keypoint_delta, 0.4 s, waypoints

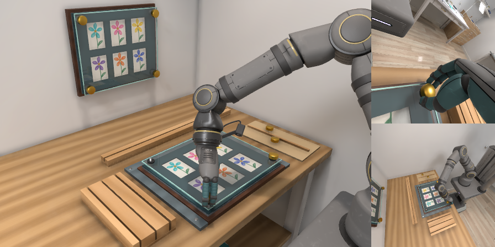R 62 459 541, -1 100 -1, -9 -1 -100, 25, tips 12 20 104, 20 58 105, 5 58 105. Base. Camera 511, 1 45 89, 100 -2 0

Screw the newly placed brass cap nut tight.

R499501500465500480540501522t500501500i500499500m500500499 B500499500
